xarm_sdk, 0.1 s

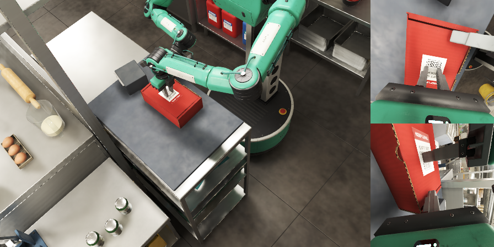R 526 -81 981, 91 5 -41, 41 1 91, 0. L 554 10 982, 1 2 -100, -100 -7 -1, 22. Base. Camera 988 808 2161, -27 -45 -85, -72 68 -14
right.set_servo_cartesian([526.0, -80.8, 980.7, 114.4, -0.5, 92.9])
right.set_gripper_position(0)
left.set_servo_cartesian([554.1, 9.6, 981.8, -179.5, 1.3, -85.9])
left.set_gripper_position(168)
base.move(0.0, 0.0, 0.0)

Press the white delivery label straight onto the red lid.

right.set_servo_cartesian([527.1, -79.9, 976.7, 115.0, -0.5, 93.2])
left.set_servo_cartesian([555.0, -9.7, 978.9, -179.8, 0.9, -86.3])
base.move(0.1, 0.0, 0.0)
